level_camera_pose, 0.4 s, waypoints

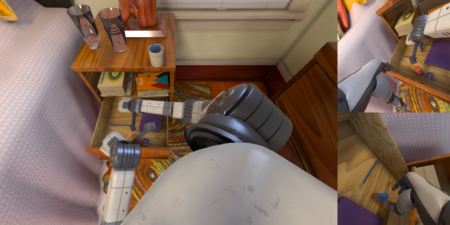R -219 688 423, 8 89 44, -99 0 17, 19, tips 15 23 124, 15 70 126, 7 44 74, -10 40 66, -21 39 59. L -174 539 159, 0 100 0, 77 0 -64, 96, tips 15 12 123, 21 -106 124, 4 -106 125, -13 -107 122, -28 -104 102. Head -50 60. Camera 799, 0 86 51, 100 0 0
R445672356508589544401500517019t500500500i500500500m500500500r500500500l500500500 L457635290500600500577500436096t500500500i500500500m500500500r500500500l500500500 E500500

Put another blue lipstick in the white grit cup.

R445680361509589544402501518019m500499499l499500500 E500501
